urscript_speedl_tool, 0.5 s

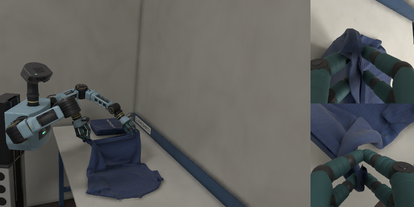R -382 724 1624, 42 91 -2, -40 17 -90, 0, tips 19 -4 131, 19 5 132, -19 7 131, -19 -9 133. L -87 730 1777, 69 64 -34, 28 -66 -70, 0, tips 19 4 131, 19 -11 133, -19 -7 132, -19 5 131. Base. Camera 1750, 2 27 96, 100 -9 0

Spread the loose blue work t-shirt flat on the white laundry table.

speedl(in_tool([-0.002, -0.004, 0.000, 0.00, 0.01, 0.00]), a=5) # right
rq_move(255) # right
set_thumb([0.000, 0.000, 0.000]) # right
set_index([0.000, 0.000, 0.000]) # right
set_middle([0.000, 0.000, 0.000]) # right
set_ring([0.000, 0.000, 0.000]) # right
speedl(in_tool([0.002, -0.003, -0.001, -0.01, 0.00, 0.00]), a=5) # left
rq_move(255) # left
set_thumb([0.000, 0.000, 0.000]) # left
set_index([0.000, 0.000, 0.000]) # left
set_middle([0.000, 0.000, 0.000]) # left
set_ring([0.000, 0.000, 0.000]) # left
set_base([-0.078, 0.174, -0.001])
